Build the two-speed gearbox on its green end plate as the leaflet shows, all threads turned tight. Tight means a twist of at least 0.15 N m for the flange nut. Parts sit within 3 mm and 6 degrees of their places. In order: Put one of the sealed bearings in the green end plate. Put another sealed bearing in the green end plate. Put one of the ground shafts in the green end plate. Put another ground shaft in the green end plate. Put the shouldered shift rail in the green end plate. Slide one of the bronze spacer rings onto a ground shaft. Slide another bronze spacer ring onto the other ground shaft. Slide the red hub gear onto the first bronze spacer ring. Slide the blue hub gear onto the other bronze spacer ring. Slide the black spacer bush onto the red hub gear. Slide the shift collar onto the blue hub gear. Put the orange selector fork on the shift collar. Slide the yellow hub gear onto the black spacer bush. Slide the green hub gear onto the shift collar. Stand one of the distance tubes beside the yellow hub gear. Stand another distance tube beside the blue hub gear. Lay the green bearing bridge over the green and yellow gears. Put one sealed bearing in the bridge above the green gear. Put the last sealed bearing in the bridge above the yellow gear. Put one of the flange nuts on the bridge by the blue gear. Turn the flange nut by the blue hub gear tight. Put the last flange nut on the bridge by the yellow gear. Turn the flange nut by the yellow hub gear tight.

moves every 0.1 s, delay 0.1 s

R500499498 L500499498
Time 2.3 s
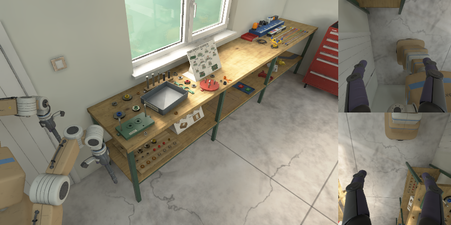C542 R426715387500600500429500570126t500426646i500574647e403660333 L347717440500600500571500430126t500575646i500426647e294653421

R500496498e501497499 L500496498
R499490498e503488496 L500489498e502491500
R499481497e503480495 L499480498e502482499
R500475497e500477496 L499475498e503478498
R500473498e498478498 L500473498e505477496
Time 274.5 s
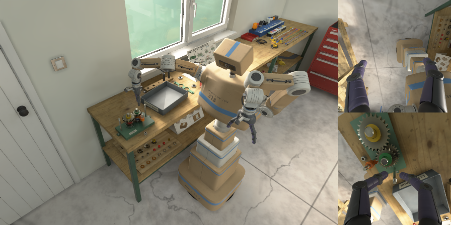C542 R443745552500600500470500595023t500478644i500518644e497663547 L588699431500600500432500574126t500575646i500426647e641635447

R518499552501504500500
R518499550501504499500t500497501
R518500549501504499500
R517500551501504500500
R517499551501504500500
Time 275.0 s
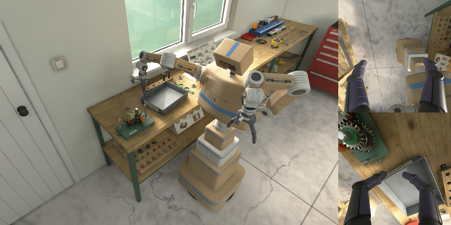C542 R452745579500600500477500597035t500473646i500526646e497660551 L588699431500600500432500574126t500575646i500426647e641635447

R518499550500504499500
R518499551500503499500e489497526
R517499551501503500500
R517499550501504500500
R517499550501504500500
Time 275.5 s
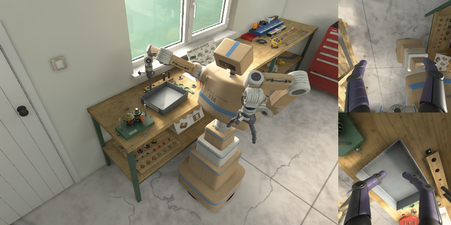C542 R461745607500600500483500599036t500473646i500526646e491659564 L588699431500600500432500574126t500575646i500426647e641635447

R518500550501504500500
R518499550500504500500
R518499550500504500500
R518499550501504500500
R517499550501504500500
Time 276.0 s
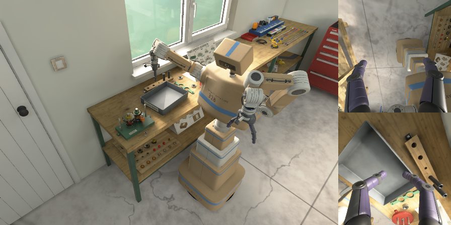C542 R470746635500600499491501600036t500473646i500526646e486660586 L588699431500600500432500574126t500575646i500426647e641635447

R517499549501503500500
R518499549501503500500e510502544
R518498550501504500500
R517498550500504501500
R517499549500504501500
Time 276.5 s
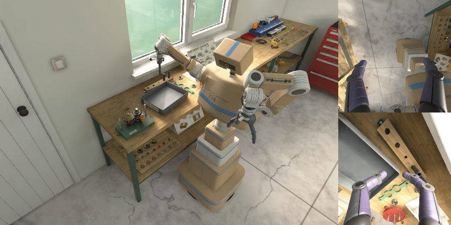C542 R479746662500600500498500600036t500473646i500526646e491661611 L588699431500600500432500574126t500575646i500426647e641635447

R516501543501503500500
R513503534501503500500
R508509521
R505515512
R502514505
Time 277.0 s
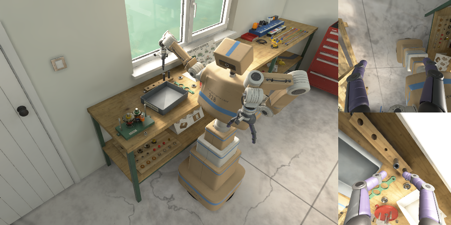C542 R486749683500600499503501600036t500473646i500526646e501667631 L588699431500600500432500574126t500575646i500426647e641635447

R502511502
R502507500
R501503500
hold
hold
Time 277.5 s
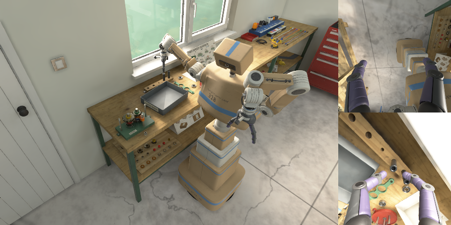C542 R486755684500600500503500600036t500473646i500526646e500671632 L588699431500600500432500574126t500575646i500426647e641635447

hold
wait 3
R502505498
R502512497501501500500
R502517497e491514499
R502520498
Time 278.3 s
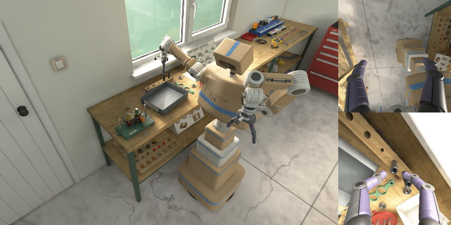C542 R486759683500600501504499600036t500473646i500526646e498672632 L588699431500600500432500574126t500575646i500426647e641635447

R502517499
R502511500
R502506500
R502503500
hold
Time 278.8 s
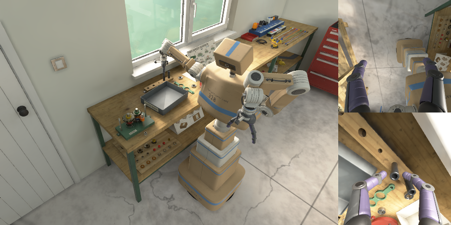C542 R486766683500600501504499600036t500473646i500526646e496677632 L588699431500600500432500574126t500575646i500426647e641635447

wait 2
Rt500512500i500489500
hold
Rt500502500i500498500
Rt500504498i500493498
Rt500507496i500488495
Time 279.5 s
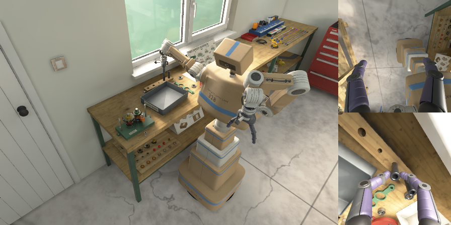C542 R486767683500600501504499600020t500482647i500519647e496678632 L588699431500600500432500574126t500575646i500426647e641635447

Rt500513496i500483494
hold
hold
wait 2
R501490499
R501480499
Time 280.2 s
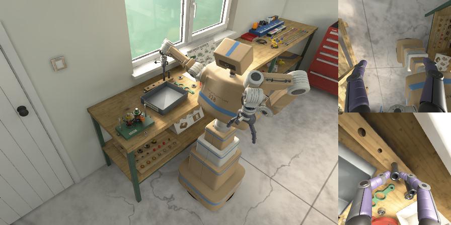C542 R486767683500600501504499600017t500484646i500517646e496678632 L588699431500600500432500574126t500575646i500426647e641635447

R501470500
R501463499
R499466494
R495472487500499500500
R488480476499498500500
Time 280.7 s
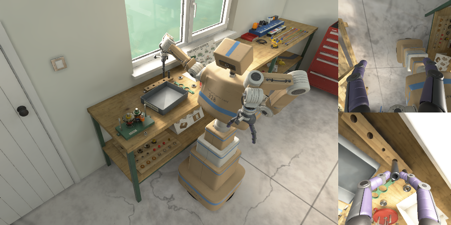C542 R486752682500600501504499600017t500484646i500517646e498670629 L588699431500600500432500574126t500575646i500426647e641635447

R483484466499497500500e488483470
R479485459500497500500e488480462
R478485456500497500500e489484461
R478484454499497500500e491487461
R478484455499497500500e498483464
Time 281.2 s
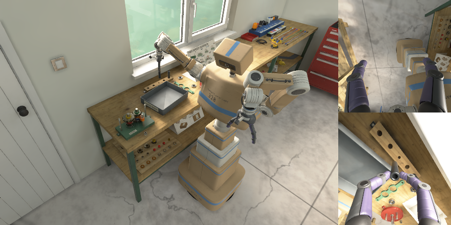C542 R475744664500600501499499600017t500484646i500517646e492661611 L588699431500600500432500574126t500575646i500426647e641635447

R478485456499496500500e501484466
R478484456499496500500e501488468
R477484456499497500500e502491470
R477484455500497500500e504491472
R478484455500496500500
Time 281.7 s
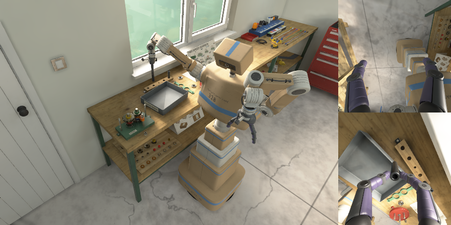C542 R462736639500600500493500600017t500484646i500517646e491654592 L588699431500600500432500574126t500575646i500426647e641635447

R478484456499496501500
R477484455499497501500
R478484455499497500500
R478484455499496500500
R477484456499496501500
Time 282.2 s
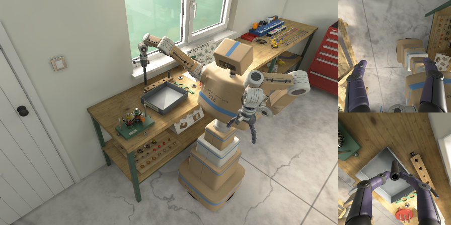C542 R449729614500600500486500599017t500484646i500517646e494650580 L588699431500600500432500574126t500575646i500426647e641635447

R477484456500497501500
R478484457500497500500
R482486462499497500500
R485488469499498501500
R489491478499498501500
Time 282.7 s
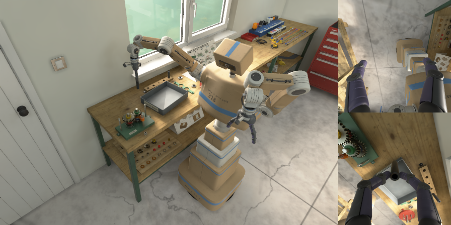C542 R436721590501600501480499598017t500484646i500517646e494650581 L588699431500600500432500574126t500575646i500426647e641635447

R494494485
R498496493
hold
hold
hold
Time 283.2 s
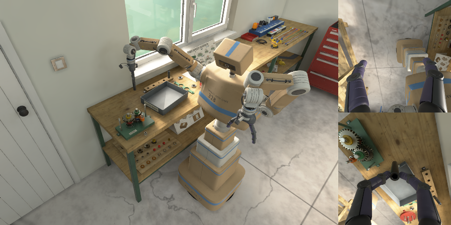C542 R432719583500600500478500598017t500484646i500517646e492652583 L588699431500600500432500574126t500575646i500426647e641635447

hold
hold
R503498499
hold
hold
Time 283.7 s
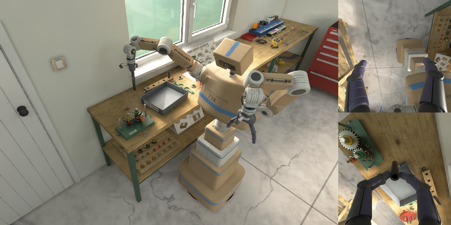C542 R432719583500600500478500598017t500484646i500517646e492652583 L588699431500600500432500574126t500575646i500426647e641635447

hold
B502501500
B507504500
B514509500
B521513500
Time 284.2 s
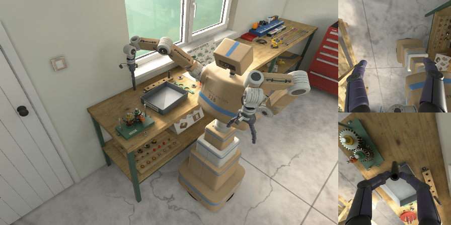C542 R432719582500600500478500598017t500484646i500517646e492652581 L588698430500600500432500574126t500575646i500426647e641635446

B527517500
B533521500
B538523501
B541525501
B543527500
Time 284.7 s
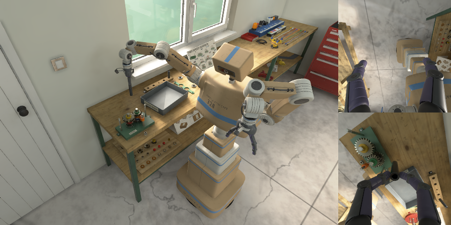C542 R427719564500600500478500598017t500484646i500517646e487652563 L583699412500600500432500573126t500575646i500426647e636635428

B545528500
B544527500
B541526501
B538524501
B535521500
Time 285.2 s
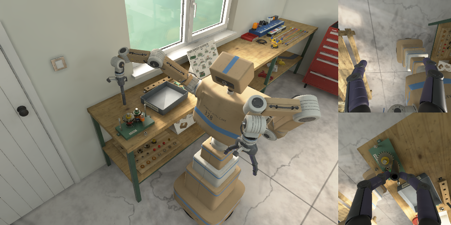C542 R420719537500600500478500598017t500484646i500517646e480652536 L576699385500600500432500573126t500575646i500426647e629635402

B529518500
B523514500
B516510500
B508505500
hold
